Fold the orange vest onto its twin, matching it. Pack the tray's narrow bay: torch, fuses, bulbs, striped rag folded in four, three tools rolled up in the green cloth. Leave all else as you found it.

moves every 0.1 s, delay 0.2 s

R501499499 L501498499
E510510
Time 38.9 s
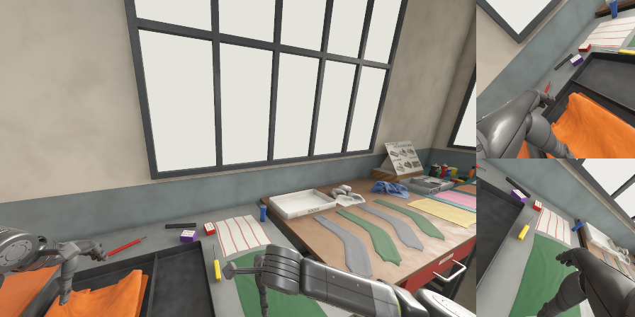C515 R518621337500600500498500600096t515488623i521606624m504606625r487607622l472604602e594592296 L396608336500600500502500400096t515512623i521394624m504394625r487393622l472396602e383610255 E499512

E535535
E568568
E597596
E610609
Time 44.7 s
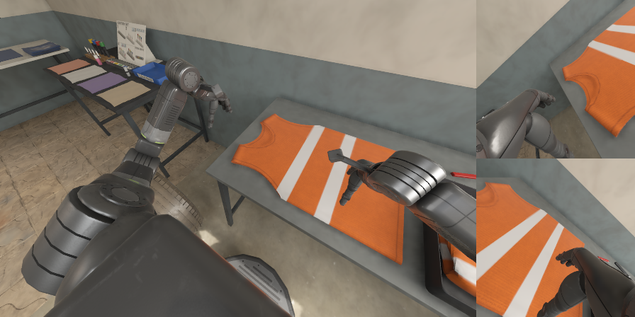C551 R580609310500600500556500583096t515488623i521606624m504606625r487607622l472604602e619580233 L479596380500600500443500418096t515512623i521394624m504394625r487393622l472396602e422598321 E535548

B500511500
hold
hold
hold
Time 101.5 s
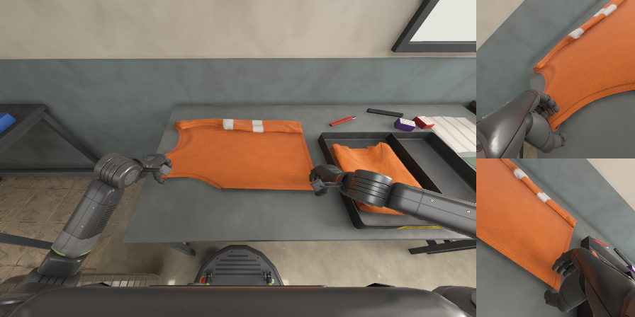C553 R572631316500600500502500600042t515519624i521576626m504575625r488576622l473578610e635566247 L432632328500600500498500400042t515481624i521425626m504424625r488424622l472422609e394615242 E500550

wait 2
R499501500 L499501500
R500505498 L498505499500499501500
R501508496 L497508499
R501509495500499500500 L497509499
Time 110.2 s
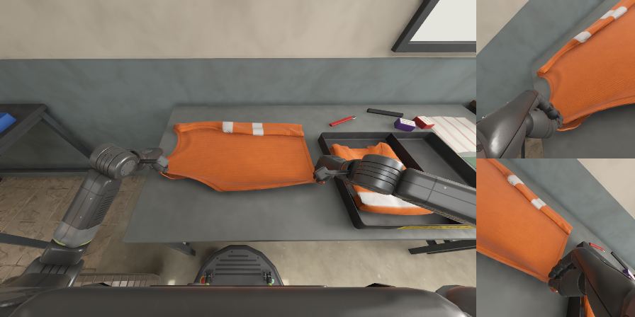C553 R572622319500600499501501600000t516542625i522555626m506553626r488547622l473549609e635564249 L430626331500600499499499400000t516455624i522449626m507448626r488453622l472451609e394613248 E500550

R500489511499500500500 L500491508
R500488513 L499490510499500500500
R500487516498501500500 L500490512498500500500
R500488517 L500491513498500500500
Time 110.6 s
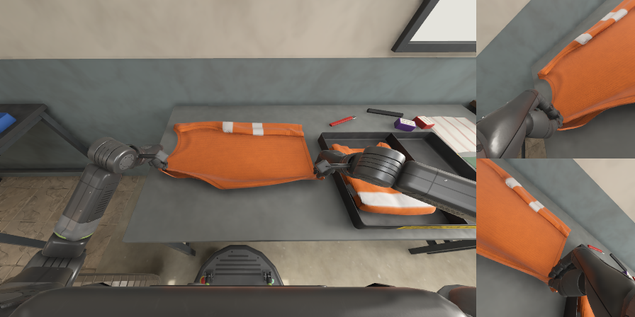C553 R572618323500600498501502600000t516542625i522555626m506553626r488547622l473549609e635565251 L430623334500600498499498400000t516455624i522449626m507448626r488453622l472451609e394612253 E500550

R500490519498500500500 L500492514498500500500
R500493519498500500500 L500493514498500500500
R500496519498500500500 L500495515498500500500
R500497520498500500500 L500497515497500500500
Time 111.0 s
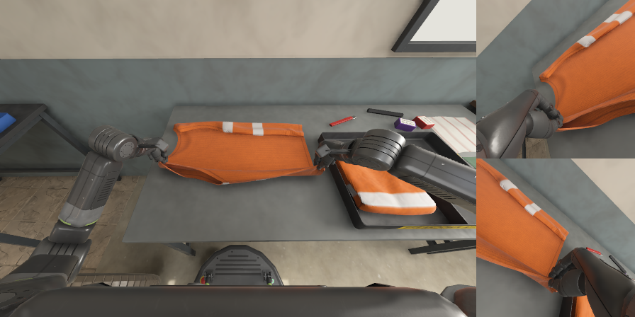C553 R572615329500600496501504600000t516542625i522555626m506553626r488547622l473549609e633567256 L431620338500600495499495400000t516455624i522449626m507448626r488453622l472451609e395611259 E500550

R500498520497500500500 L500498516497500500500
R500498520497500500500 L500498516497500500500
R500499520497500500500 L500498516497500500500
R500499520497500500500 L500498515497500500500
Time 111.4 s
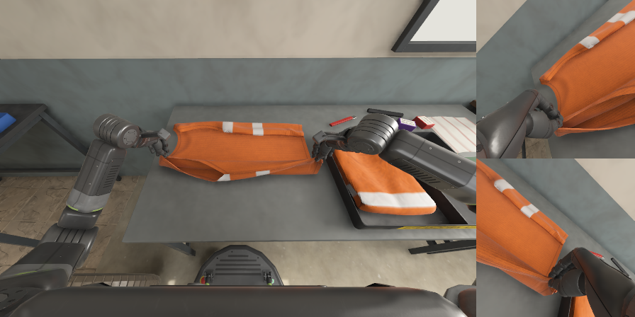C553 R572613338500600492501508600000t516542625i522555626m506553626r488547622l473549609e629570264 L431619345500600491499491400000t516455623i522449626m507448626r488453622l472451609e398608267 E500550

R500498520497500500500e490502518 L500498515497500500500
R500499519497500500500e490500518 L500499514497500500500
R500501519497500500500 L500500514497500500500
R500503519497500500500 L499502512
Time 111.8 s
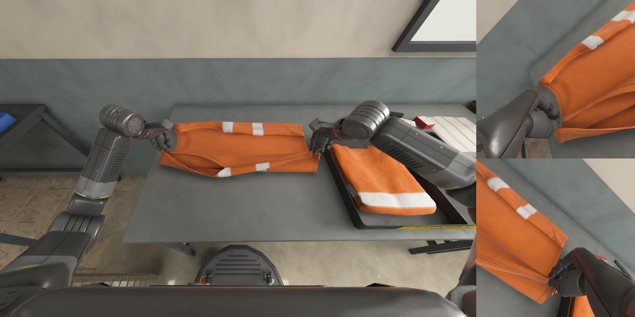C553 R573613346500599487501513599000t516542625i522554626m506553626r488547622l473549609e626571271 L431618351500599486499486401000t516455623i522449626m507448626r488453622l472451609e401606274 E500550

R500506518 L499504511498500500500
R500507517498500500500 L500505510498500500500
R500510516498500499500 L500506510497500500500
R499511515498500500500 L500507509
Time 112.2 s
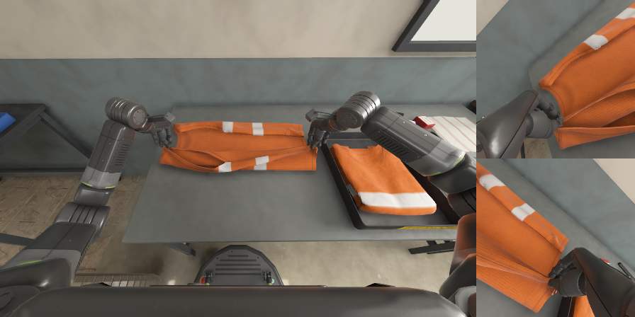C553 R573615352499599483501517599000t516542625i522554626m506553626r488547622l473549609e622572275 L431619356500599483499483401000t516455623i522449626m507448626r488453622l472451609e402605277 E500550

R500514511498500500500 L499509507498500500500
R500516507 L500510505
R500518503 L500512501
R500517499 L500513498
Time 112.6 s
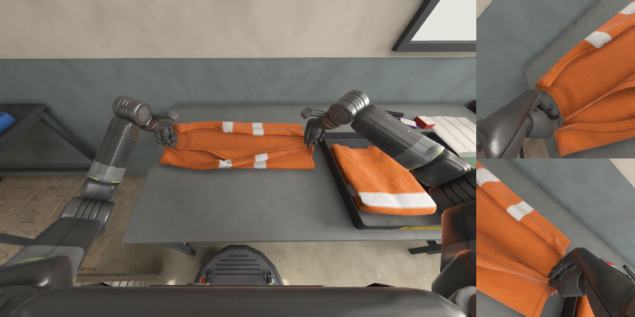C553 R573620358500598480501520598000t516542625i522554626m506553626r488547622l473549609e618574279 L431623359500598479499479402000t516455623i522449626m507448626r488453622l472451609e405604280 E500550

R500515496 L499512496
R500513495 L499509495
R500509496 L500507496
R500507496 L500504497
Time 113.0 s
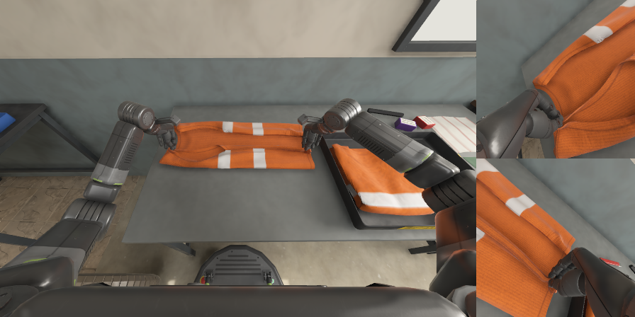C553 R573627359500598480501520598000t516542625i522554626m506553626r488547622l473549609e617577279 L431628359500598479499479402000t516455623i522449626m507448626r488453622l472451609e405605278 E500550

L500502498
hold
hold
hold
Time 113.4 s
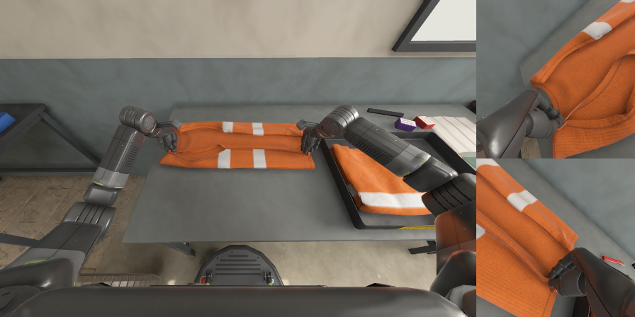C553 R573630358500598480501520598000t516542625i522554626m506553626r488547622l473549609e618578278 L431630359500598479499479402000t516455623i522449626m507448626r488453622l472451609e405606277 E500550

hold
L500499498
R500498498 L500499497
hold
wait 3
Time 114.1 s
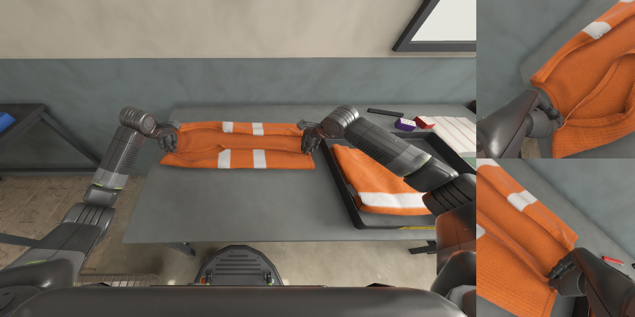C553 R573630358500598480501520598000t516542625i522554626m506553626r488547622l473549609e618578278 L431630358500598479499479402000t516455623i522449626m507448626r488453622l472451609e405607276 E500550

R499499500t506545471i497473486r500501500 L500499501t505460474i496526486
R499500502501500500500t504531483i498484492m499495496r499508501l498507501 L500499502501500500500t503474485i498515492m498506495r499493501l498493501
R500500503502500500500t501501496i499507499m498511499r499521502l496518502 L500499503502500500500t499504498i499494499m498489499r499483501l498484501
R500500503502500500500t500478500i499519500m499516500r499529501l500526500 L499500503502500500500t499525501i501479500m498477500r499475500l500473500
R500499502502500500500t500473500i499521499m500521500r501520499 L499500503502500500500t499531502i502480500m499478501r500482499
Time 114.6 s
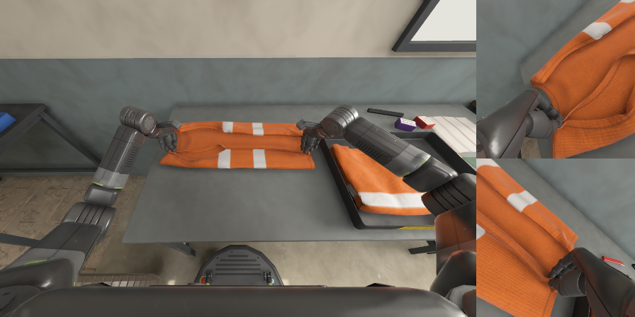C553 R573630359500598481501519598000t515542624i522557626m504556625r487556623l470557610e618578278 L431630359500598480499480402000t516454622i518445626m505446624r487445622l471444610e405607277 E500550

R500499502t499476501r501510498l502511499 L499499503502500500500t499526502i501478499m499482500r501490499
R500499502502500500500t499491500i500506499m500507500l501505499 L500499503502500500500t500510500i500492499m500494500r501494500l501495499
R499500503502500500500i500501500 L500499503502500500500t500501500i500498500m500499500
R499500503502500500500t500501500i500499500 L500499503502500501500i500502500m500502500
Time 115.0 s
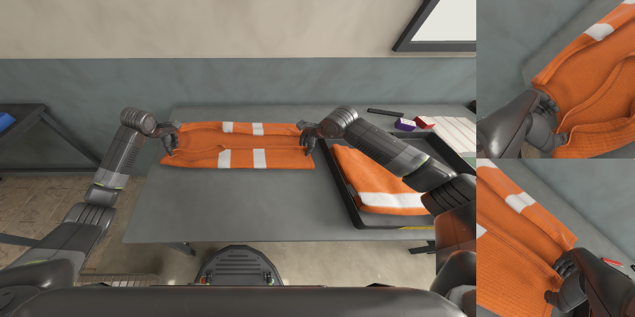C553 R573630360500599483501517599046t515516624i521577625m504576625r488576622l472577610e617579278 L431631361500598483499483402048t515484624i521422625m504421625r487426622l472422610e405607277 E500550

R500500503502500500500 L499500503502500501500m500502500
R500500502 L500500503502500500500i500501500
R500500502502500500500 L500500502502500500500
R499499503 L500499502502499500500
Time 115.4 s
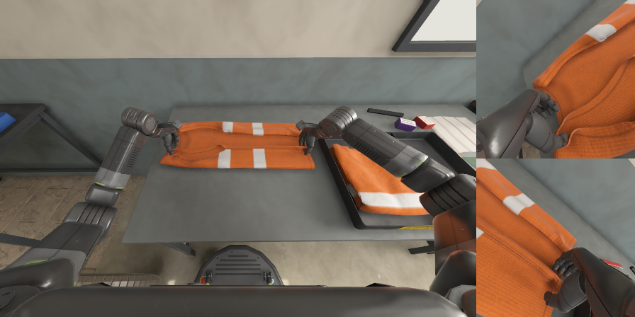C553 R573631361500599485501515599044t515517624i521577625m504576625r488577622l472578609e617579278 L431631362499599485499485401045t515483624i521424625m504423625r487424622l472421609e405607277 E500550

R499499503502500500500 L500499503502499500500
R499499503502500500500 L500499503502500500500
R500500502502500500500 L499499503502500500500
hold
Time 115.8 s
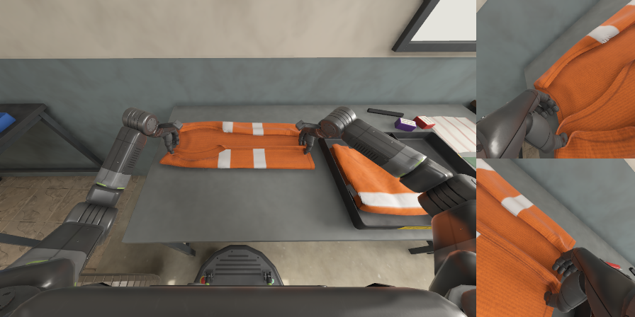C553 R573631363500599488501512599044t515517624i521576625m504576625r488577622l472578609e617579279 L431631364500599487499487401044t515483624i521424625m504424625r487424622l472421609e406607277 E500550

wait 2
R499498502501500500500 L500499501501500500500
R499498505502500500500 L500499504502500500500
R499498508504500500500 L500499507504500500500
R500499511505500499500 L500499509505500499500
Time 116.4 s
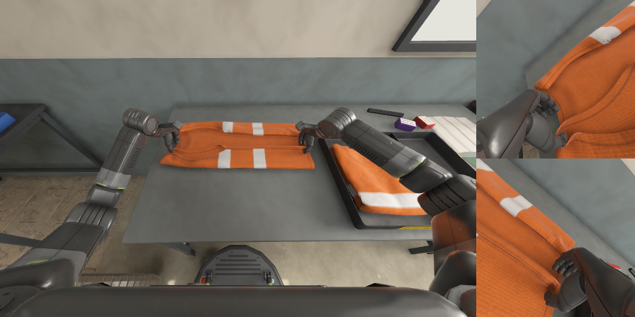C553 R573631364500599489501511599044t515517624i521576625m504576625r488577622l472578609e617580278 L431631365499599489499489401044t515483624i521424625m504424625r487424622l472421609e406607277 E500550

R501499514506500499500 L500499510506500499500
R500497517506500500500 L500498513506501500500
R499494516505500500500e495497507 L500495514505501500500
R498489513 L500491513504500500500
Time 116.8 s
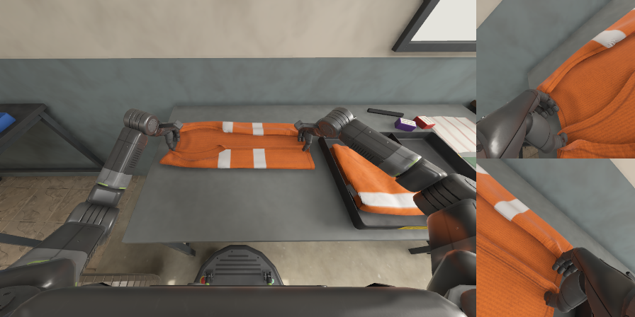C553 R573631369500600496501504600044t515517624i521576625m504576625r488577622l472578609e615581280 L431631369500600496499496400044t515483624i521424625m504424625r487424622l472421609e407608277 E500550

R498484509502500500500 L499486509
R496481505 L499482505
R496479502 L498479502
R496479501 L498479501
